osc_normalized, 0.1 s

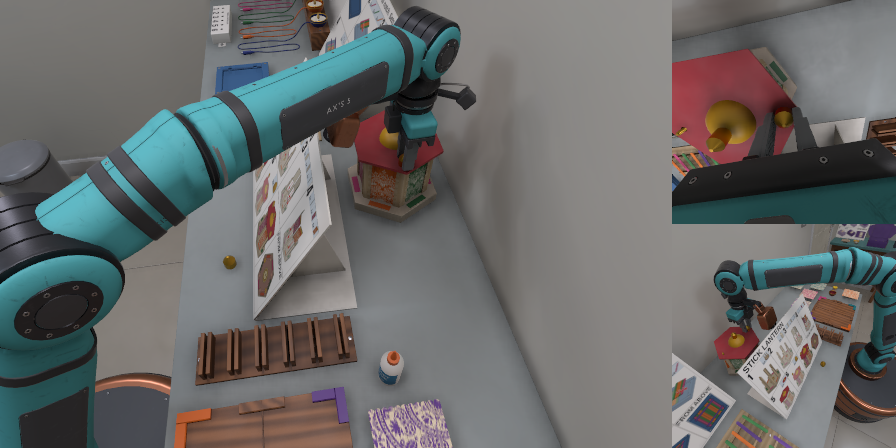R 413 738 164, 0 0 -100, 56 -83 0, 24. Base. Camera 523 168 700, -25 56 -79, 92 39 -2

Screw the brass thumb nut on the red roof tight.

[0.000, 0.000, 0.006, 0.000, 0.000, -0.144, 1.00, 0.000, 0.000, 0.000]
